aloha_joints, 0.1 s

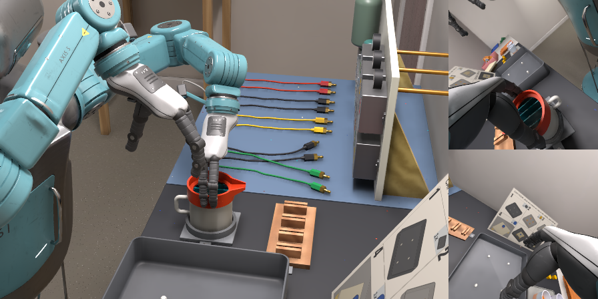R joints 131 2 -65 94 79 -115 87, 459 44 304, 0 0 -100, 100 0 0, 96, tips 15 -12 123, 21 106 124, 4 106 125. L joints -26 89 53 132 113 -65 -27, 399 278 99, -1 -1 -100, -40 91 0, 93, tips 16 7 124, 22 -101 125, 4 -101 125. Torso joints 151. Base. Camera 935 -632 788, -42 76 -50, 87 49 0
[-0.446, 1.561, 0.918, 2.297, 1.978, -1.129, -0.469, 0.97, 0.016, 0.007, 0.124, 0.022, -0.101, 0.125, 0.004, -0.101, 0.125, 2.290, 0.033, -1.135, 1.647, 1.374, -2.005, 1.525, 1.00, 0.015, -0.012, 0.123, 0.021, 0.106, 0.124, 0.004, 0.106, 0.125, 0.151, 0.000, 0.000, 0.000]

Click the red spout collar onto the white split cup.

[-0.415, 1.579, 0.940, 2.285, 2.014, -1.159, -0.452, 1.00, 0.015, 0.013, 0.123, 0.021, -0.106, 0.124, 0.004, -0.106, 0.125, 2.289, 0.033, -1.136, 1.647, 1.374, -2.004, 1.525, 1.00, 0.015, -0.012, 0.123, 0.021, 0.106, 0.124, 0.004, 0.106, 0.125, 0.152, 0.000, 0.000, 0.000]
